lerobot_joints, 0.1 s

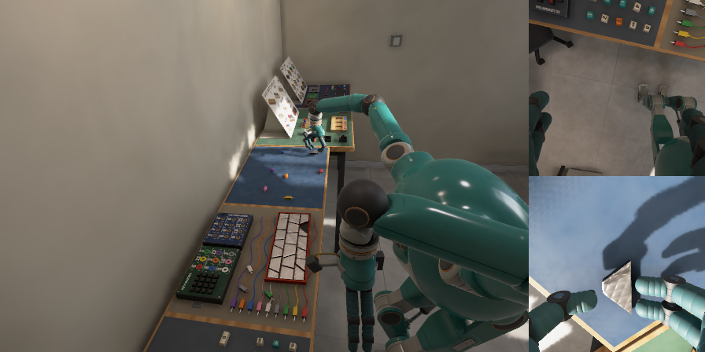R joints 88 116 -89 63 121 -75 11, 343 -740 19, 0 -2 -100, 69 -72 1, 33, tips 0 -26 129, 12 24 131, -12 24 131. L joints 51 135 0 104 -44 99 -66, 368 378 266, 0 0 -100, 0 -100 0, 126, tips 0 75 145, 12 -74 147, -12 -74 147. Torso joints 350. Base. Camera 468 758 786, 9 -85 -52, -100 -5 -8
{"right_j1.pos": 88.5, "right_j2.pos": 116.0, "right_j3.pos": -89.5, "right_j4.pos": 62.9, "right_j5.pos": 120.7, "right_j6.pos": -74.5, "right_j7.pos": 10.8, "right_grip.pos": 26, "right_thumb_x.pos": 0.0, "right_thumb_y.pos": -25.8, "right_thumb_z.pos": 129.1, "right_index_x.pos": 11.5, "right_index_y.pos": 24.1, "right_index_z.pos": 130.7, "right_middle_x.pos": -11.5, "right_middle_y.pos": 24.1, "right_middle_z.pos": 130.8, "left_j1.pos": 50.6, "left_j2.pos": 134.7, "left_j3.pos": 0.0, "left_j4.pos": 104.2, "left_j5.pos": -44.1, "left_j6.pos": 99.2, "left_j7.pos": -65.6, "left_grip.pos": 100, "left_thumb_x.pos": 0.0, "left_thumb_y.pos": 75.1, "left_thumb_z.pos": 145.4, "left_index_x.pos": 11.5, "left_index_y.pos": -74.1, "left_index_z.pos": 146.5, "left_middle_x.pos": -11.5, "left_middle_y.pos": -74.1, "left_middle_z.pos": 146.5, "t1.pos": 349.7, "forward.pos": 0.0, "left.pos": 0.0, "turn_left.pos": 0.0}

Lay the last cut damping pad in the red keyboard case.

{"right_j1.pos": 87.5, "right_j2.pos": 115.4, "right_j3.pos": -90.8, "right_j4.pos": 62.8, "right_j5.pos": 122.1, "right_j6.pos": -72.5, "right_j7.pos": 10.3, "right_grip.pos": 26, "right_thumb_x.pos": 0.0, "right_thumb_y.pos": -25.9, "right_thumb_z.pos": 129.1, "right_index_x.pos": 11.5, "right_index_y.pos": 23.6, "right_index_z.pos": 130.3, "right_middle_x.pos": -11.5, "right_middle_y.pos": 23.6, "right_middle_z.pos": 130.4, "left_j1.pos": 50.7, "left_j2.pos": 134.7, "left_j3.pos": -0.1, "left_j4.pos": 104.2, "left_j5.pos": -44.1, "left_j6.pos": 99.3, "left_j7.pos": -65.6, "left_grip.pos": 100, "left_thumb_x.pos": 0.0, "left_thumb_y.pos": 75.1, "left_thumb_z.pos": 145.4, "left_index_x.pos": 11.5, "left_index_y.pos": -74.1, "left_index_z.pos": 146.5, "left_middle_x.pos": -11.5, "left_middle_y.pos": -74.1, "left_middle_z.pos": 146.5, "t1.pos": 349.7, "forward.pos": 0.0, "left.pos": 0.0, "turn_left.pos": 0.0}
